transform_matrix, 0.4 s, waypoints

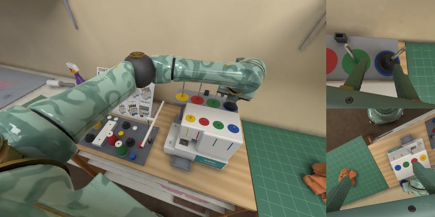R 323 -130 644, 0 0 -100, 0 100 0, 110. L 626 -4 313, 63 1 -78, 2 -100 0, 46. Base. Head 30 45. Camera 127 40 645, 62 35 -70, 50 -87 0
right matrix: -1.000 -0.001 0.003 0.323 -0.001 1.000 0.001 -0.130 -0.003 0.001 -1.000 0.644; gripper: 0.110
left matrix: 0.776 0.017 0.630 0.626 0.014 -1.000 0.010 -0.004 0.631 0.001 -0.776 0.313; gripper: 0.046
base: 0.000 0.000 0.000
head: 0.519 0.779

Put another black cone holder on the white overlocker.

right matrix: -1.000 -0.002 0.004 0.323 -0.002 1.000 0.000 -0.129 -0.004 0.000 -1.000 0.644
left matrix: 0.766 0.240 0.597 0.560 0.186 -0.971 0.151 0.125 0.615 -0.005 -0.788 0.304
